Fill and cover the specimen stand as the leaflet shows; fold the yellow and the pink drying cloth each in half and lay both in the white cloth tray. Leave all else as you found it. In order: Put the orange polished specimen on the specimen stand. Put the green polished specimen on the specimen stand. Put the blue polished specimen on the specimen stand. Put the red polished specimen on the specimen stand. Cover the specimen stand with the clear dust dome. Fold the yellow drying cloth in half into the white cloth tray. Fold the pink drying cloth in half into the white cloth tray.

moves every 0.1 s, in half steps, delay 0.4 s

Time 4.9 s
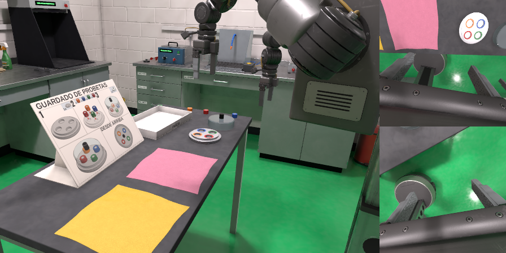C521 R596596584500600500556500583110e651504586 L517553520500600500556500583110e521464456

hold
B503500496
B510500485
B520499470
R501502504 B530499455
L500504508 B538498443
B544497434
B548497427
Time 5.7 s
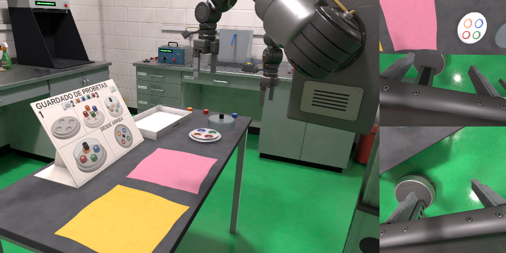C521 R598596585500600500558500582110e653504586 L518553523500600500558500582110e520464459

R504500499 B551497425
B550497426
L500500502 B547497429
B542497435
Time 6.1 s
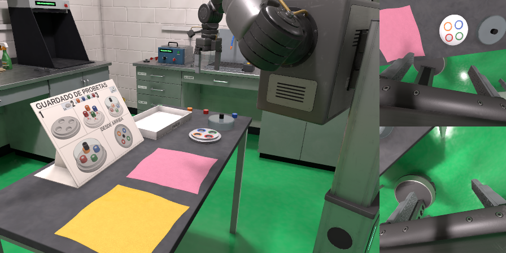C521 R613596596500600500571500570110e666504587 L523553549500600500571500570110e515464482

B536498445
R499498496 B528498459
L499496494 B518499474
R495496497 B509499489
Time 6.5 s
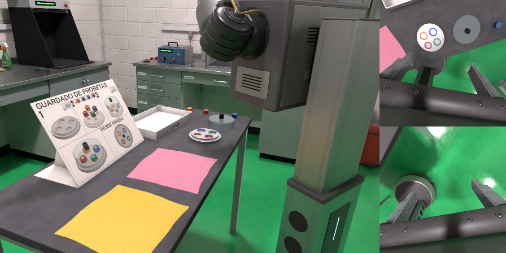C521 R632596606500600500584500554110e682504585 L534553579500600500584500554110e512464515

R495496497 L495496493 B505499506
B508500519
B514500532
R493502505 L493504505 B521500544
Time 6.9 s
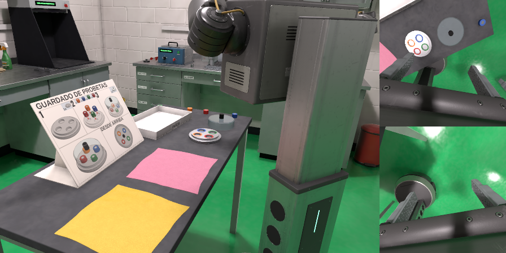C521 R643597609500600500589500545110e692504582 L543553593500600500590500545110e515464534

B527501557
L493504503 B532501568
R494498501 B535502574
R495496497 L495498495 B537502580
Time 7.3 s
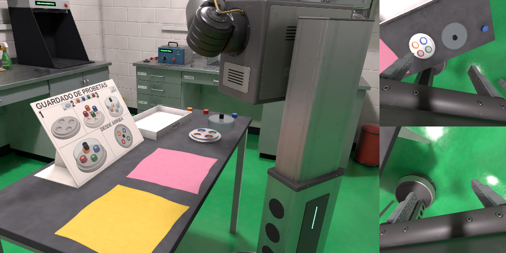C521 R632596615500600500587500550110e685504590 L533552592500600500587500550110e510464534

B538503583
B539503583
B538503580
B535503574
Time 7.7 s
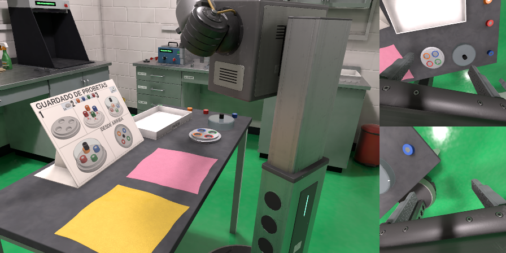C521 R595596635500600500576500565110e654504618 L502553594500600500576500565110e492464532

B532502567
B527502556
B521501545
R506498499 L506498499 B515501533
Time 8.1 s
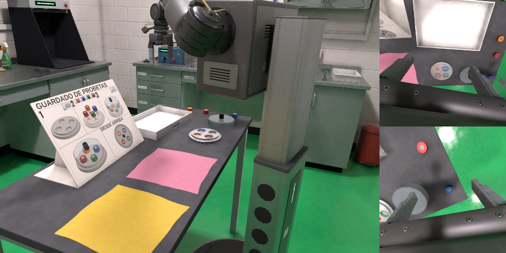C521 R548596647500600500559500581110e609504644 L467553586500600500559500581110e471463523

L506498501 B509501517
R508498500
R508500500
hold
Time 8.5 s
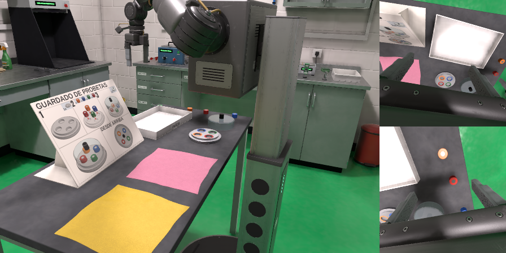C521 R515596649500600500546500589110e573504656 L444553576500600500546500589110e457464514

hold
hold
hold
R477510508500504500460 B500500500
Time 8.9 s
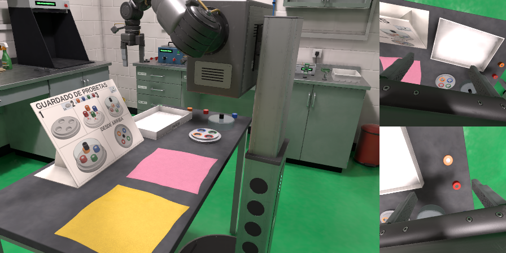C521 R511596649500600500544500590110e566504658 L442553574500600500544500590110e454464512

R452522517500510500460
R426536528500512500460
R409544534500514500460
R397548538500514500462
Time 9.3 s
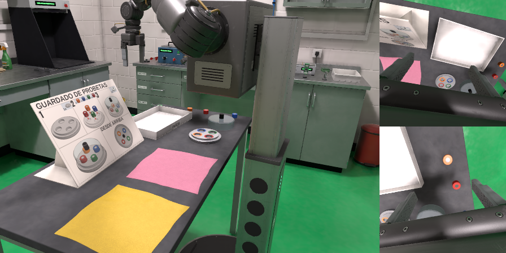C521 R511596649500600500544500590110e567504658 L442553574500600500544500590110e455464512

R395548538502516500500e387522483
R395548538502516502500e388526477
R397548538502516502500e386534469
R397548538500514502500e388542458
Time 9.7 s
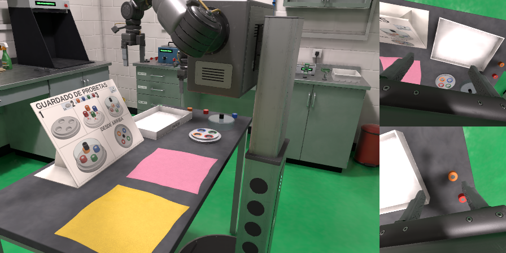C521 R497604654501600499552500586066e553505658 L442553574500600500544500590110e455464512

R403546535500514502500
R420540529502510500500
R439528522502508500500
R466514515
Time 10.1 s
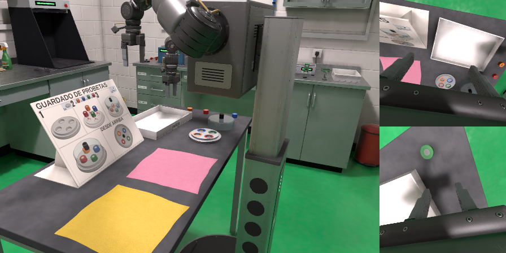C521 R479612661501600500560500580050e530511653 L442553574500600500544500590110e455464512

hold
hold
hold
hold
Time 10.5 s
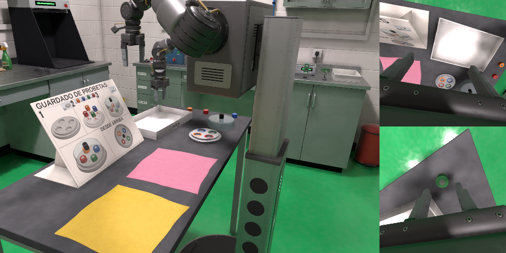C521 R461621667501600499566500575050e511520643 L442553574500600500544500590110e455464512

R502520500
R504542497500500502500
R506552497
R502544500
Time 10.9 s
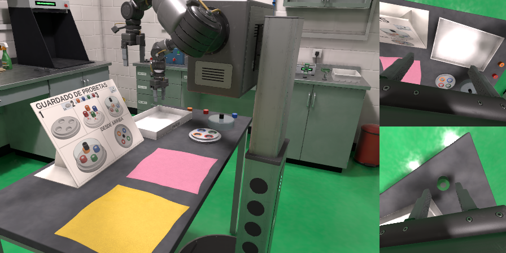C521 R461621668500600500566500575050e509521641 L442553574500600500544500590110e455464512

R502526502
hold
R500500498
R500498498500500500468
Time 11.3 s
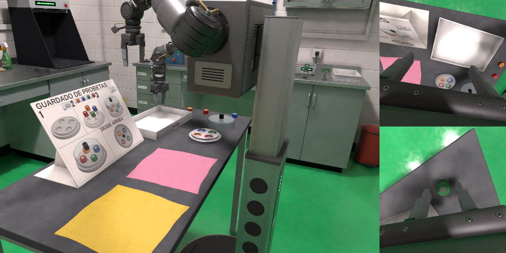C521 R462628667500600500566500575050e509526640 L442553574500600500544500590110e454464512

hold
hold
hold
hold
